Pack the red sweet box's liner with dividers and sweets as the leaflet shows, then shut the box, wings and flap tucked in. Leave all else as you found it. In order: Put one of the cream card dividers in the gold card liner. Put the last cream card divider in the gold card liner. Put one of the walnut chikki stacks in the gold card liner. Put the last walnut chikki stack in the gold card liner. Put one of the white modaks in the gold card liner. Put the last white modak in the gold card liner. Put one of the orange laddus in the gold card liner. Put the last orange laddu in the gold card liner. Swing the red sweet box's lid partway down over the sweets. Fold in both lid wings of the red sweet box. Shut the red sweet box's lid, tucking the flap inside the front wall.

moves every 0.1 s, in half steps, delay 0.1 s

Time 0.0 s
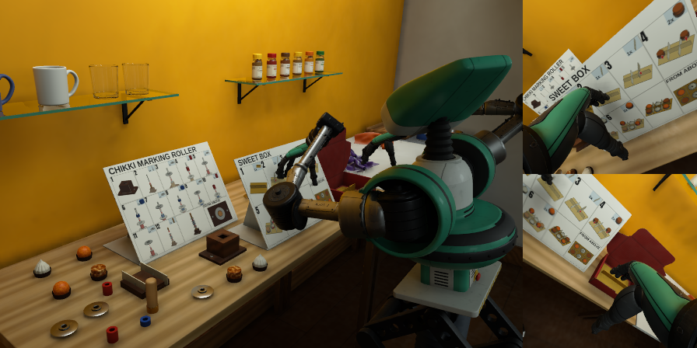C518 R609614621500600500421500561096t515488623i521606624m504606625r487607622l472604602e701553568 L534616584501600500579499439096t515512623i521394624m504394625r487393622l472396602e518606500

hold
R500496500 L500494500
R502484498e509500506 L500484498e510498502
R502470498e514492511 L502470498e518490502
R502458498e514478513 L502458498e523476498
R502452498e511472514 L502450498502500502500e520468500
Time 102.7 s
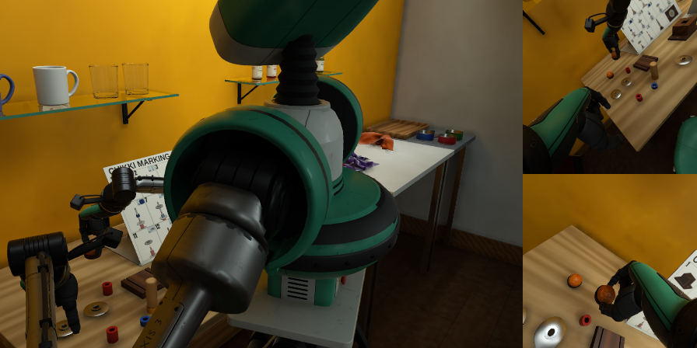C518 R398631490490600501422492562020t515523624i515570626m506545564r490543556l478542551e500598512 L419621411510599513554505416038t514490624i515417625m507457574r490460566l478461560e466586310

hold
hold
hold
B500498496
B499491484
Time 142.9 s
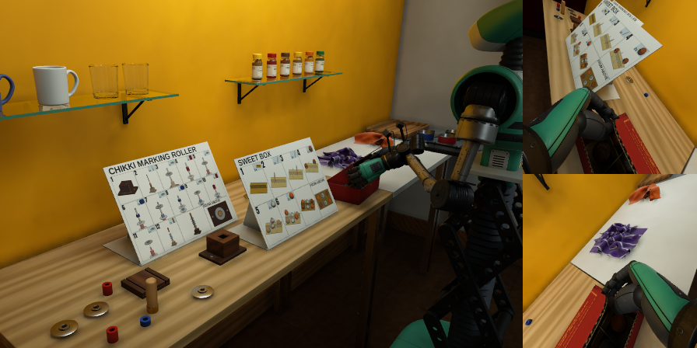C518 R619631700413548508519518596002t514537624i522554625m504554625r488553622l472550610e741614670 L591633654451548573575481563001t514464624i521448626m504447625r487448622l472451609e645617553

Rt500498500i500501500m499503500r500503500l500503500 Lt500502500i500499499m500498499r500497500l500497500
Rt500498500i500501500m499503500r500503500l500504500 Lt500503500i500499499m500498499r500497500l500496500
Rt500492500i500512500m500509500r500507500l500512500 Lt501508500i500491499m500492500r500490500l500490500
Ri500514500m501509500r500509500l500515500 Lt501508500i500486500m501490500r499487501l500486500
Rt501494500i499511498m501506500r500509500l500511500 Lt501505500i500488498m501489500r500490500l500490500
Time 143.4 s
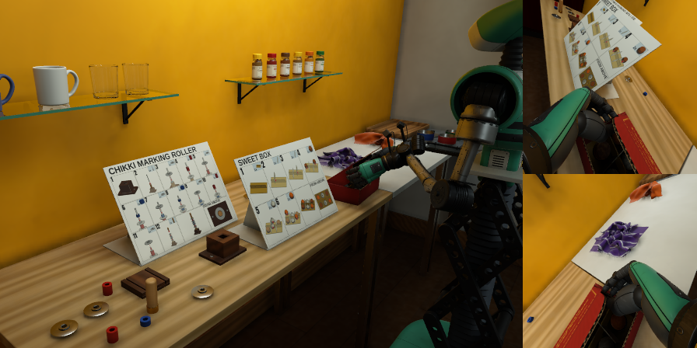C518 R619631700412548507518519596010t514534624i522558626m502559625r488558621l472556610e741614670 L591633655452548573576481562010t514467624i521442626m503442625r487442622l472445609e645617553

Ri499502499l500506500 Li500496499m501496500r501496500l500493500
Ri499498500 Li500501500m500500501r501500499l500496500
Li500502501
R506494501500496500500t500494500i500505500m501507500r500506500l500507500 L504496493500504500500t500506500i500495500m500495500r500494500l500492500
R518488502500488502500t500494500 L509490484500512500500i500495500m500494500r500494500
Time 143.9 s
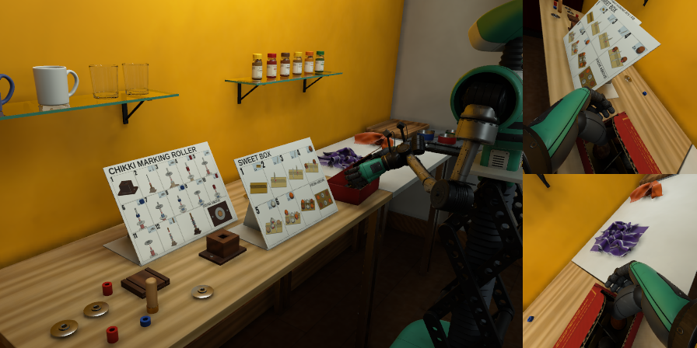C518 R619631699412548506517519597023t515528624i521567625m503566625r488567621l472568610e742614671 L591633655452548573576481562024t515472624i521433625m504434625r488433621l472432609e645617552

R534480503500480502500e555472541 L516482471500520500500m500495500
R549472501502472500500t500495500i500504500m500505500r500505500l500504499e574454558 L523474458500528500500t500505500i500496500m500495500r500496500l500495500
R543472500502474500500t500496500 L522476462500526500500
R523484498 L512484480i500497500
Rl500501500 L503496495r500499500
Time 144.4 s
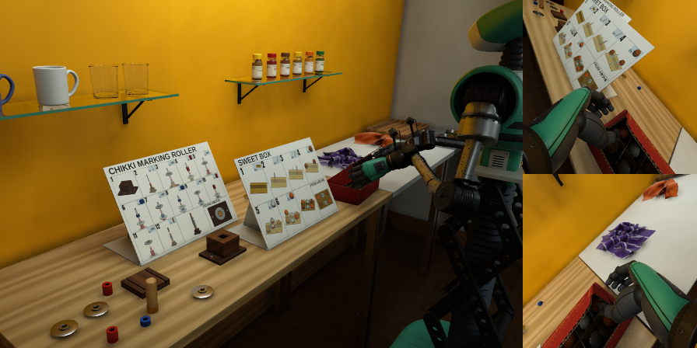C518 R628626699413548490500519598040t515519624i521574625m504575625r488575622l472577609e755606680 L596628647466548581586481547040t515481624i521426625m504425625r488425622l472423610e642612537

Ri500501500
hold
hold
R509474518506486499500 L518486504491504515500
R517446538513474498500t500502500i500498500m500498500r500497500l500497500 L533472507480510529500
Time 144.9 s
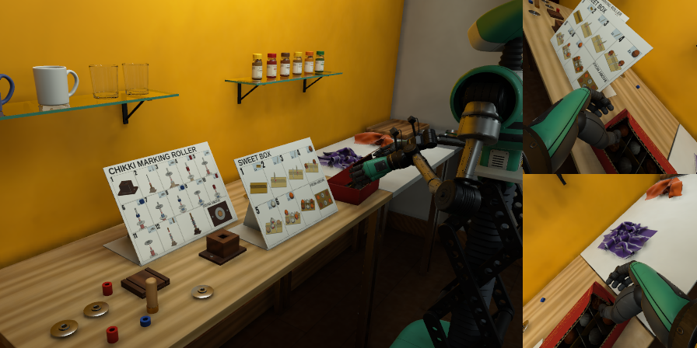C518 R628626699413548490499519598042t515519624i521575625m504575625r488576622l472578609e755606680 L596628647467548581586481547041t515481624i521425625m504425625r488425622l472422610e642612537

R522422555519460498500t500503500i500499500m500500501r500496500 L546460513471514543500e489502514
R517416558523452496500t501512499i499495500m500498500r500495500l500496500 L549456518466516550500e484502519
R493422547527446495500t500504500i500497500m500496500l500495500 L548454524463516554500e485504526
R463438531532442494500t500503500i500496500m500495500r500495500l500495500 L544454527461518553500e484504529
R431464511534442492500t500502500i500496500m500495500r500495500l500495500 L537460528463518554500e482502527
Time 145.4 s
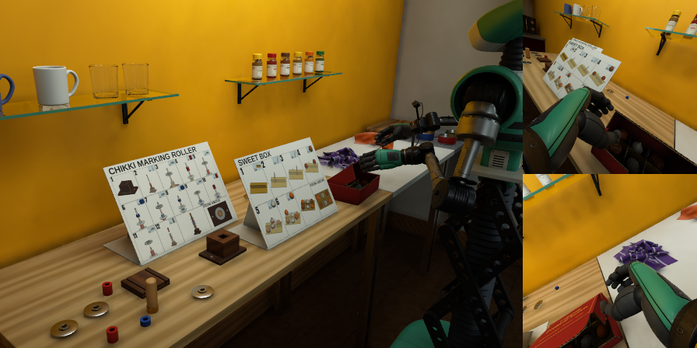C518 R631611709422554470466503594031t515527624i521571625m504573625r488571622l472573609e763582702 L607619650457554572590525535041t515481624i521425625m504425625r488425622l472422610e640613541

R409482496536442493500t500502500i500495500m500495500r500495500l500495500 L531468529466516550500i500501500l500501500e481500525
R395494485538440493500t500503500m500495500r500495500l500495500 L529476530466516548500e479498522
R389498482538440493500t500502500i500496500m500495500r500496500l500496500e377492533 L529484530464516548500e478496520
R391510476538440491500t500508500i500496500m500495500r500495500l500495500e370498519 L533494529462518549500m500501500
R396528471538440491500t500503500i500496500m500495500r500495500l500495500 L537496528461518551500
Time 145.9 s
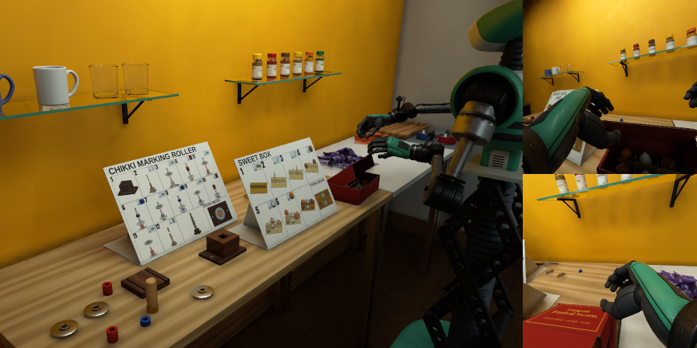C518 R608607708449573455421480557021t515529624i521565625m504564625r488563622l472565609e733574715 L616611658441552561568573504041t515481624i521425625m504425625r488425622l472423610e634613548

R405548467534444492500t500503500i500496500m500495500r500495500l500495500 L536498523464518548500t500499500r500501500
R414570461530448494500t500503500i500496500m500495500r500495500l500495500 L533498521469516541500
R423586458528452493500i500496500m500495500r500495500l500495500 L524500515478510528500
R427592457528452493500t499503500i500496500m500495500r500495500l500495500
R433586458526456493500t499503500i500496500m500495500r500495500l500495500 L504500501497502504500
